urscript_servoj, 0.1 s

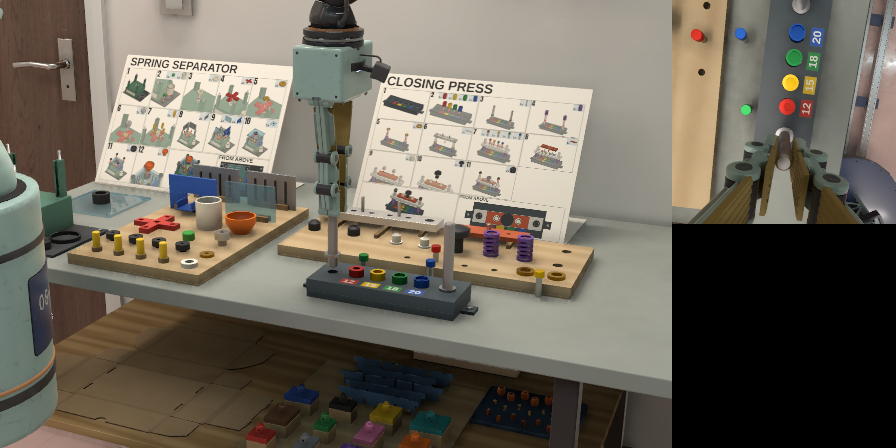R joints -9 30 132 0 18 40, 573 83 151, 0 0 -100, -52 -85 0, 15. Torso joints 152. Base. Camera 387 -1381 579, 12 94 -30, 99 -13 0
servoj([-0.1502, 0.5189, 2.3083, 0.0039, 0.3142, 0.6983])
rq_move(234)
set_torso([0.152])
set_base([0.000, 0.000, 0.0000])

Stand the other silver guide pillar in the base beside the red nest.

servoj([-0.1517, 0.5289, 2.3108, 0.0047, 0.3009, 0.6989])
rq_move(243)
set_base([0.000, 0.000, -0.0002])
